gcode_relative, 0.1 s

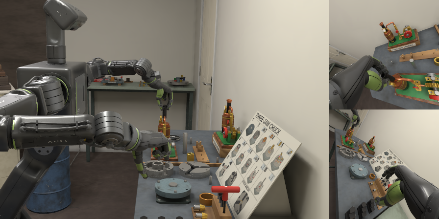R 362 -335 201, 28 30 -91, 61 68 41, 66, tips 15 6 124, 24 87 125, 7 87 125, -10 40 66, -21 39 59. L 408 408 205, 2 1 -100, -86 -50 -3, 11, tips 16 -33 124, 23 -61 125, 7 -59 126, -10 -43 56, -22 -42 51. Base. Camera 354 -1243 546, 3 98 -21, 100 -3 3

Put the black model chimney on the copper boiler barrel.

T1 G91 G1 X0.0 Y0.0 Z0.0 A0.0 B0.0 C0.0 S66.2
T2 G91 G1 X0.2 Y0.3 Z-3.1 A0.3 B0.5 C0.0 S0.0
